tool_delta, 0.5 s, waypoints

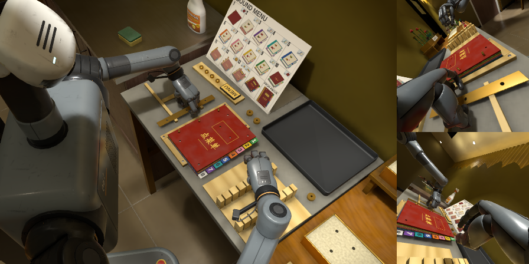R 148 893 555, -4 77 63, -6 -64 77, 12, tips 17 33 123, 25 61 125, 6 61 124, -14 61 121. L -49 1023 903, 5 100 -3, -74 6 67, 20, tips 17 -21 107, 26 -72 109, 6 -44 75, -13 -40 66. Base. Camera 1042, -1 79 61, 100 1 0

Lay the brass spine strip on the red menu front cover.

R500500500500500500499t500500500i500501500m500499500r500499500 L500501516500500500499t499500500i500501500m500500500r500500501 B500500500
